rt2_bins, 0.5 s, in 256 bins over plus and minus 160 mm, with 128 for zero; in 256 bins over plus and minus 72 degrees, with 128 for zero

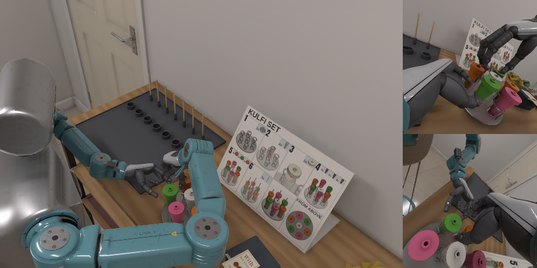R 431 7 150, 0 0 -100, -15 99 0, 56, tips 15 11 124, 21 82 125, 4 83 125. L 398 44 83, 27 -90 -34, -96 -29 0, 29, tips 15 -17 125, 15 -78 126, 6 -43 74. Base. Camera 99 -749 1083, 37 65 -67, 87 -49 1

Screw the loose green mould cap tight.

0 115 123 128 129 128 206 106 128 128 128 128 128 128 128 128 128 127 128 128 128 128 128 179 128 128 128 128 128 128 128 128 128 128 128 128
